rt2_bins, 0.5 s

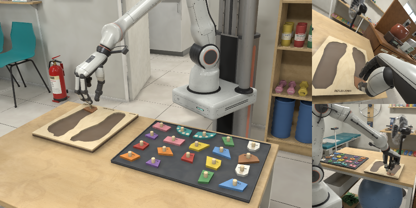R 622 -100 69, 3 1 -100, 100 0 3, 15, tips 21 48 177, 34 85 178, 9 84 178, -14 57 93, -30 56 85. Camera 1140 1083 588, -53 -74 -40, -80 60 -4

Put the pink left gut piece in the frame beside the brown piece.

0 96 208 135 128 129 135 226 128 128 128 128 128 128 128 128 128 128 128 128 128 128 128
